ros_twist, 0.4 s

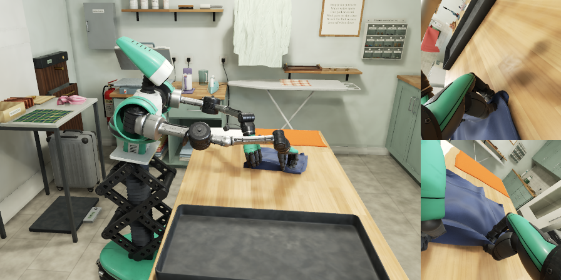R 717 -133 171, 7 10 -99, 46 88 12, 5, tips 15 29 125, 21 49 125, 5 50 125, -13 48 122, -28 49 109. L 564 -122 169, 21 11 -97, -5 99 10, 4, tips 13 -33 125, 22 -51 126, 3 -51 125, -13 -50 123, -27 -49 110. Base. Camera 511 -1627 879, -9 93 -37, 100 9 0

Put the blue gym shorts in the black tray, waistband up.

right_twist: {linear: {x: 0.003, y: -0.007, z: 0.015}, angular: {x: 0.04, y: -0.01, z: -0.02}}
right_gripper: {position: 0.000}
right_thumb: {thumb_x: 0.001, thumb_y: 0.003, thumb_z: -0.002}
right_index: {index_x: 0.000, index_y: 0.000, index_z: 0.000}
right_middle: {middle_x: 0.000, middle_y: -0.006, middle_z: -0.001}
right_ring: {ring_x: 0.000, ring_y: 0.000, ring_z: 0.000}
right_little: {little_x: 0.000, little_y: 0.000, little_z: 0.000}
left_twist: {linear: {x: 0.002, y: -0.009, z: 0.014}, angular: {x: 0.01, y: 0.00, z: 0.01}}
left_gripper: {position: 0.000}
left_thumb: {thumb_x: 0.000, thumb_y: 0.000, thumb_z: 0.000}
left_index: {index_x: 0.000, index_y: 0.000, index_z: 0.000}
left_middle: {middle_x: 0.000, middle_y: 0.002, middle_z: 0.001}
left_ring: {ring_x: 0.000, ring_y: 0.004, ring_z: -0.002}
left_little: {little_x: 0.000, little_y: 0.000, little_z: 0.000}
cmd_vel: {linear: {x: 0.000, y: 0.000}, angular: {z: 0.000}}
